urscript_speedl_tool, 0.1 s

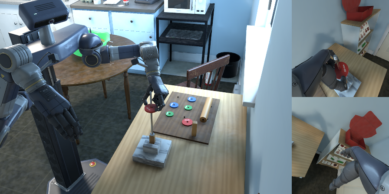R -264 506 605, 0 100 0, 84 0 -54, 96, tips 15 -12 123, 21 106 124, 4 106 125, -13 107 122, -28 104 102. L -6 663 892, -34 89 -30, -67 0 74, 32, tips 16 -14 111, 16 -78 110, 6 -45 63, -10 -43 56, -22 -42 51. Base. Camera 933, -2 56 83, 100 4 0

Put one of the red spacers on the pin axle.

speedl(in_tool([0.000, 0.000, 0.000, 0.00, 0.00, 0.00]), a=5) # right
rq_move(0) # right
set_thumb([0.000, 0.000, 0.000]) # right
set_index([0.000, 0.000, 0.000]) # right
set_middle([0.000, 0.000, 0.000]) # right
set_ring([0.000, 0.000, 0.000]) # right
set_little([0.000, 0.000, 0.000]) # right
speedl(in_tool([-0.099, -0.004, 0.196, 0.00, 0.00, 0.00]), a=5) # left
rq_move(210) # left
set_thumb([0.000, 0.000, 0.000]) # left
set_index([0.000, 0.000, 0.000]) # left
set_middle([0.000, 0.000, 0.000]) # left
set_ring([0.000, 0.000, 0.000]) # left
set_little([0.000, 0.000, 0.000]) # left
set_base([0.000, 0.000, 0.00])
